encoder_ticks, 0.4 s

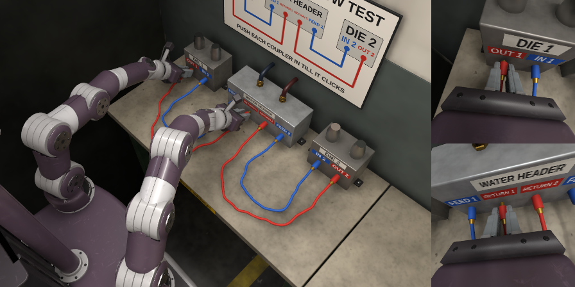R joints -29 42 16 77 80 -21 120, 654 47 56, 79 3 -61, 2 -100 -2, 17. L joints 20 14 78 28 56 18 113, 655 347 54, 78 1 -62, 1 -100 0, 16. Torso joints 643. Base. Camera 41 -517 1117, 36 43 -83, 72 -69 -4
1721,2526,2226,2928,2953,1807,3410,17,2279,2209,2936,2361,2687,2257,3329,16,643,0,0,2048

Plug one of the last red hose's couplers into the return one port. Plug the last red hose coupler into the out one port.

1733,2582,2175,2893,3018,1818,3332,0,2272,2262,2882,2358,2671,2255,3350,1,643,0,0,2048
